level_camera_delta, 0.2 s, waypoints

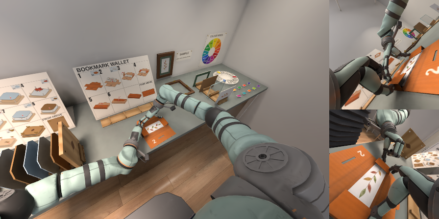R -42 568 436, 0 100 -6, -83 -3 -56, 81, tips 13 -31 89, 18 110 90, 3 111 91. L -93 542 368, 5 72 69, -6 69 -72, 1, tips 13 -15 104, 16 -27 66, 5 -30 61. Base. Camera 578, 5 72 70, 100 -6 0

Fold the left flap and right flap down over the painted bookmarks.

R500504500498500502500t499501501i500500500m500500500 L504500504500500500501t500501500i500500500m500501500 B500500500
